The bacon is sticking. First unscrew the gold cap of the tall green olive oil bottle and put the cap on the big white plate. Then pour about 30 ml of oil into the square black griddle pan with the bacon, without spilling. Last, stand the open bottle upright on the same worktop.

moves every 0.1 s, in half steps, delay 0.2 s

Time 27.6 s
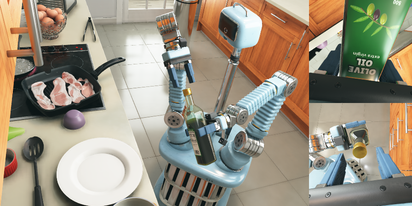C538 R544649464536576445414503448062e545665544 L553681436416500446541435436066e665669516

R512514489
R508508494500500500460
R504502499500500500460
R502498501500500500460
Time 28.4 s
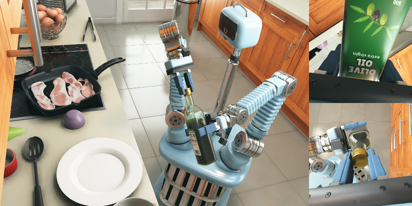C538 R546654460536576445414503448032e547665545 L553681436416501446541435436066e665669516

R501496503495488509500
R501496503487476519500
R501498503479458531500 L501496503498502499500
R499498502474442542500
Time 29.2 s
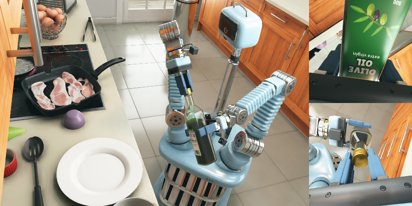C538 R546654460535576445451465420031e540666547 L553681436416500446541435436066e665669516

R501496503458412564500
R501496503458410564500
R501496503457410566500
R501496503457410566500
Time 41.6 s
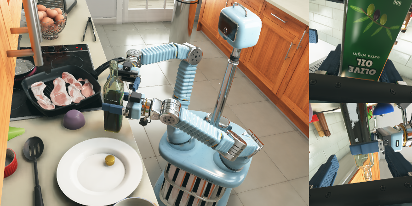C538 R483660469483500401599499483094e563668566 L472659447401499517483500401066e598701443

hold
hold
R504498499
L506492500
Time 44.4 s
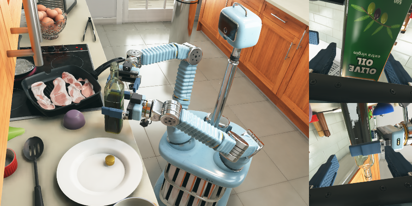C538 R483661469483500401599499483094e563668566 L473659447401500517483500401094e598701442

L556496491
L575494491
L588496487
L592496488
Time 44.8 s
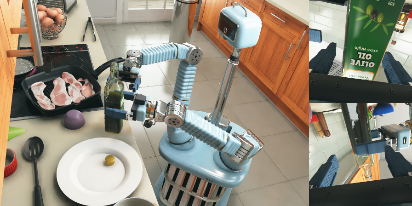C538 R483661469483500401599499483094e562668566 L482659445401499516484500401094e609699437

L588496489
L578496492
L561496495
L541496497
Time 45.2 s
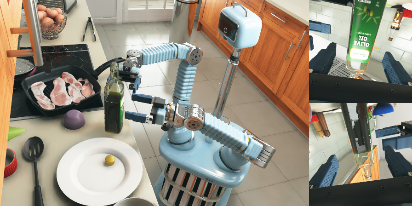C538 R483660469483500401599499483094e562668566 L497659443401499516484500401094e627696431

L521498499e514508490
hold
hold
hold
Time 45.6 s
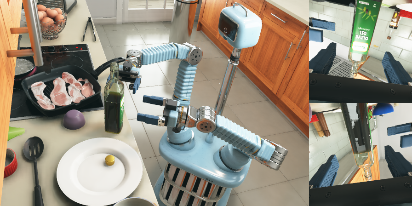C538 R483660469483500401599499483094e562668566 L504660442401500516484500401094e632697430

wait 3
L499498502
hold
hold
L502496501
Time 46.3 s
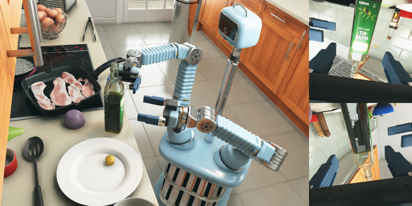C538 R483660469483500401599499483094e562668566 L503660442401500517483500401094e632697430

hold
R501496496
R500496481
R497498459
R492498434
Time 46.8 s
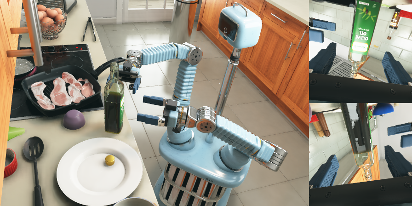C538 R483660467483500401599499483094e562668566 L503660442401500517483500401094e632697430

R489498417
R488498408
R489496412
R491496424
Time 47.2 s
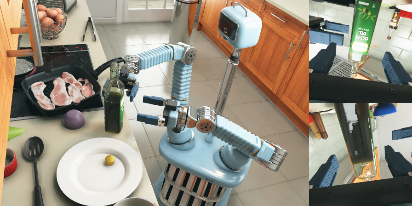C538 R481661452483500401599499483094e551667562 L503660442401500517483500401094e632697430

R494496441
R496496461
R499496479
R501496492
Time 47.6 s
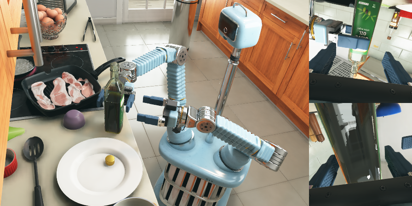C538 R478661439483500401599499483094e541667557 L503660442401500517483500401094e632697430

hold
R502496501
R501496503500500500460
R501496503500500500460
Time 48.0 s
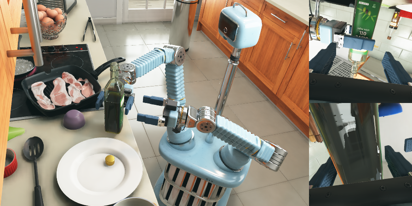C538 R478661438483500401599499483094e540667557 L503660442401500517483500401094e632697430

R502496501500500500460
R504496501500500500460
R502496501500500500490
R502496501500500500490
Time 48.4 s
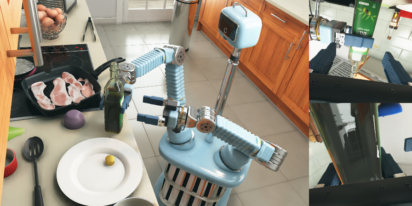C538 R478661438483500401599499483066e540667557 L503660442401500517483500401094e632697430

R502494501500500500490
R501488503
R501478503
R503464503
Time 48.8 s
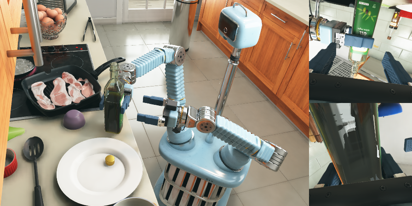C538 R478660438483500401599499483066e540667557 L503660442401500517483500401094e632697430

R504458501
R504460501 L504496501
R504472501
hold
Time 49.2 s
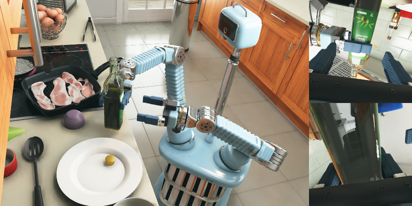C538 R478655438483500401599499483066e540667556 L503660442401500517483500401094e632697430

hold
hold
R497488501500506500500
R487480502500512500500e507498492
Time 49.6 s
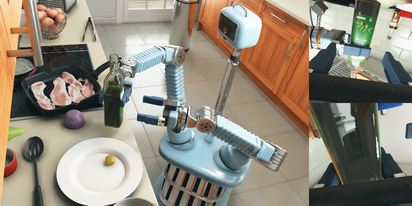C538 R478653438483500401599499483066e540667556 L503660442401500517483500401094e632697430

R473468506500522500500
R461460508500532500500
R455458508495536496500
R453464510492538493500
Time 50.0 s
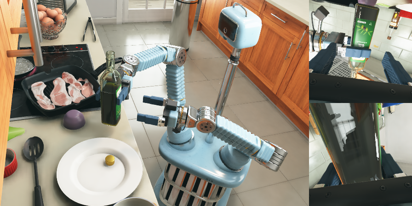C538 R473649438470500405595499470066e542666554 L503660442401500517483500401094e632697430

R448474512489538490500
R449478513485536487500
R451484514483534486500
R451488514482534484500
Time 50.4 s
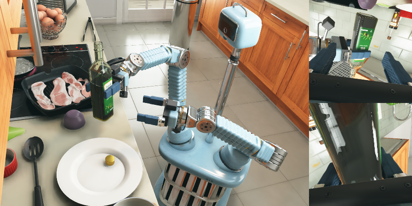C538 R462644440447497415584490447066e546665548 L503660442401500517483500401094e632697430

R451492514482534484500
R454494512482532484500
R454496512480532483500
R453498514479532481500
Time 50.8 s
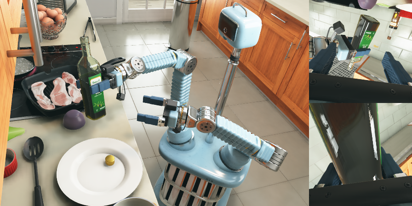C538 R452643442429494430569474432066e554665534 L503660442401500517483500401094e632697430

R453500514479530481500
R454500512478528482500
R455502515476528482500
R456504513475526481500
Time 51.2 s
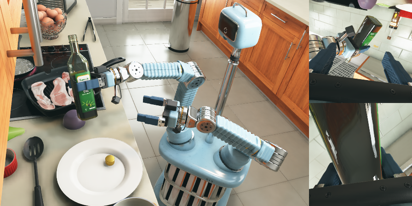C538 R442644445415496447549455425066e560671511 L503660442401500517483500401094e632697430

R458506512473524481500
R458508512470520482500
R463512511468516483500e468530456
R465514510465510484500e473506493
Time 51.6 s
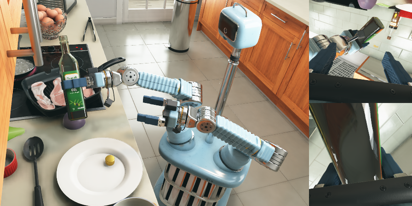C538 R434646446408499462530436429066e557681491 L503660442401500517483500401094e632697430

R472516508463504484500e479492512
R477516507461500483500e482488517
R482518505463500486500e487490513
R486518504463500486500e491494508
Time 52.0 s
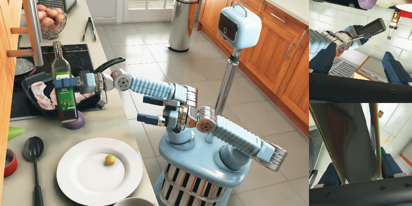C538 R427650448406501466519418446066e552681491 L503660442401500517483500401094e632697430

R491516503465500486500
R494514504466500487500
R499512502472500489500
R504510501476500490500
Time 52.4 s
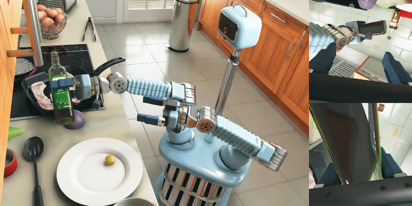C538 R424655448406501466511406468066e551680493 L503660442401500517483500401094e632697430

R504506501477500493500
R504504501481500494500
R501502503485500495500
R503500503487500496500
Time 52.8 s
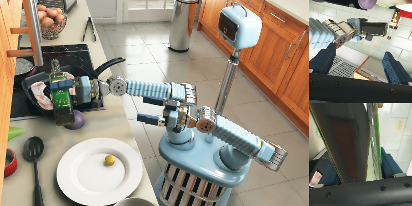C538 R424658448406501466505401484066e552680492 L503660442401500517483500401094e632697430

R503498503490500497500
hold
hold
R502494501498500499500
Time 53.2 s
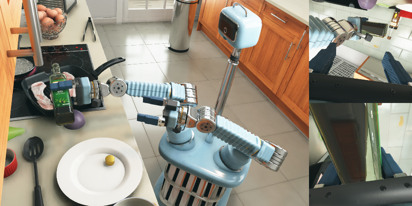C538 R424659448406501466503401489066e553680493 L503660442401500517483500401094e632697430

hold
hold
R503494503
hold
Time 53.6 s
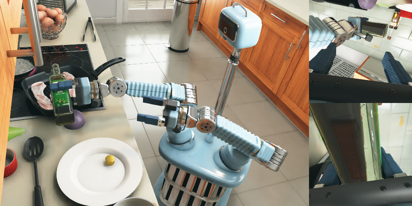C538 R424659448406501466503401490066e552680492 L503660442401500517483500401094e632697430

hold
hold
hold
hold
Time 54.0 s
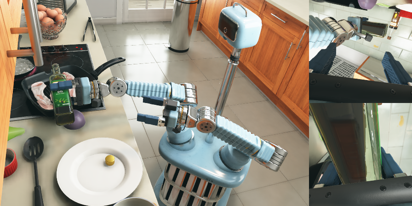C538 R424659448406501466503401490066e553680493 L503660442401500517483500401094e632697430

hold
hold
hold
hold
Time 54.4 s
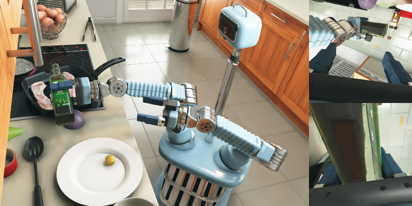C538 R424659448406501466503401490066e553680493 L503660442401500517483500401094e632697430

hold
hold
R501492503496500499500
hold
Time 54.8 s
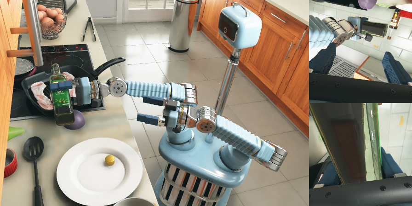C538 R424659448406501466503401490066e553680493 L503660442401500517483500401094e632697430

R503494503494500498500
R503494503494500498500
R503494503494500498500
R501494503494500498500
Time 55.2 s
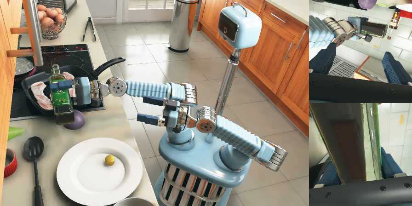C538 R424659448406501466502400493066e552680492 L503660442401500517483500401094e632697430

hold
hold
hold
hold
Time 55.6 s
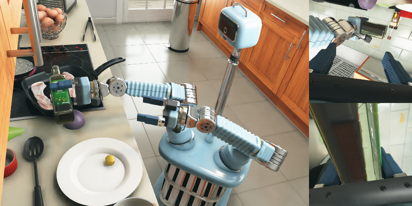C538 R424659448406501466501400495066e552680492 L503660442401500517483500401094e632697430

hold
hold
hold
hold
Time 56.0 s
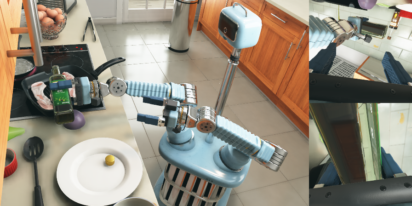C538 R424659448406501466501400495066e552680492 L503660442401500517483500401094e632697430

hold
hold
hold
hold
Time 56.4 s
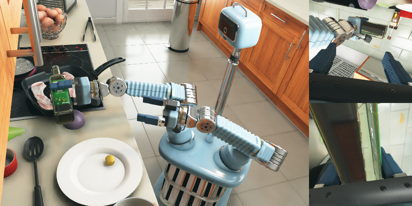C538 R424659448406501466501400495066e552680492 L503660442401500517483500401094e632697430

hold
hold
hold
hold
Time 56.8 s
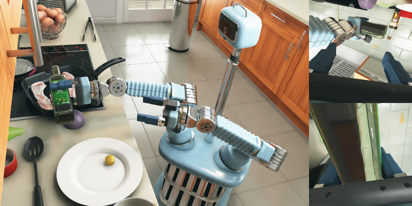C538 R424659448406501466501400495066e552680492 L503660442401500517483500401094e632697430

hold
hold
hold
hold
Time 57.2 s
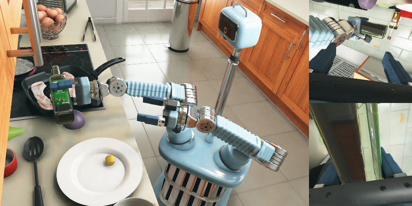C538 R424659448406501466501400495066e552680492 L503660442401500517483500401094e632697430

hold
R504494501498500499500
hold
hold
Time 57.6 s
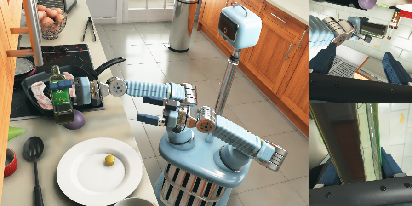C538 R424659448406501466501400495066e552680492 L503660442401500517483500401094e632697430

hold
hold
hold
hold
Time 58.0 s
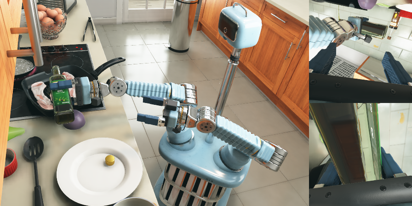C538 R424659448406501466501400495066e552680492 L503660442401500517483500401094e632697430

hold
hold
hold
hold
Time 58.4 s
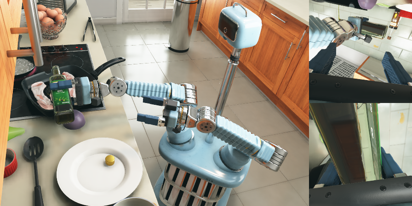C538 R424659448406501466500400495066e552680492 L503660442401500517483500401094e632697430

hold
hold
hold
hold
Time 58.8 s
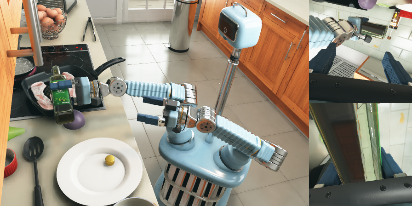C538 R424659448406501466500400495066e552680492 L503660442401500517483500401094e632697430

hold
hold
hold
hold
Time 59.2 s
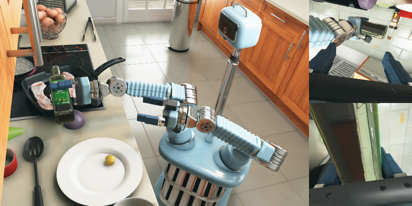C538 R424659448406501466500400495066e552680492 L503660442401500517483500401094e632697430

hold
hold
hold
R503494503504500501500
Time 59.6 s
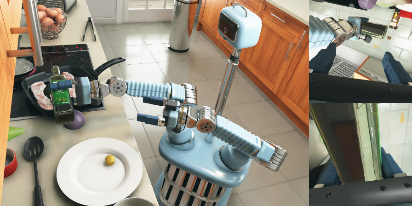C538 R424659448406501466500400495066e552680492 L503660442401500517483500401094e632697430

R503494503506500502500
R501494503507500504500
R502494501507500504500
hold
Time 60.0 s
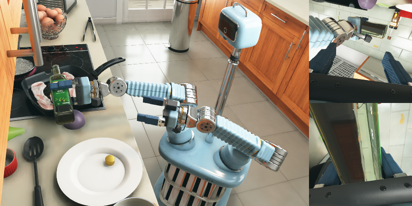C538 R424659448406501466502400492066e552680493 L503660442401500517483500401094e632697430

hold
hold
hold
hold
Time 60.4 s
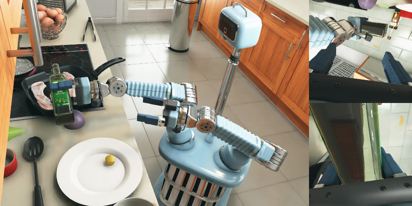C538 R424659448406501466503401489066e552680493 L503660442401500517483500401094e632697430

hold
hold
hold
hold
